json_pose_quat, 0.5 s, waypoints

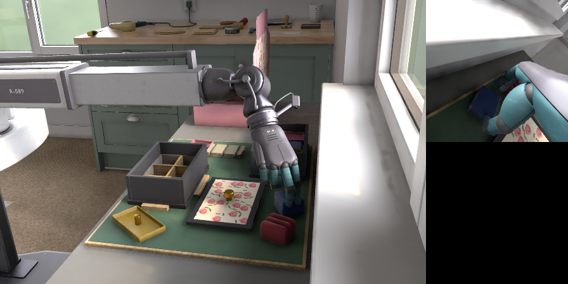R 908 -207 59, 10 4 -99, 40 -92 0, 60, tips 15 10 122, 24 85 123, 6 85 123, -9 31 78, -18 32 70. Base. Camera 939 -1020 502, -20 90 -38, 98 20 -4
{"arm": {"position": [0.908, -0.207, 0.059], "rotation": [0.010, -0.977, -0.205, -0.053], "gripper": 0.060, "thumb": [0.015, 0.010, 0.122], "index": [0.024, 0.085, 0.123], "middle": [0.006, 0.085, 0.123], "ring": [-0.009, 0.031, 0.078], "little": [-0.018, 0.032, 0.070]}, "base": [0.000, 0.000, 0.000]}

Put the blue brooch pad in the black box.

{"arm": {"position": [0.908, -0.207, 0.047], "rotation": [0.010, -0.977, -0.204, -0.053], "gripper": 0.048, "thumb": [0.015, 0.013, 0.122], "index": [0.024, 0.077, 0.123], "middle": [0.007, 0.078, 0.123], "little": [-0.018, 0.033, 0.071]}}
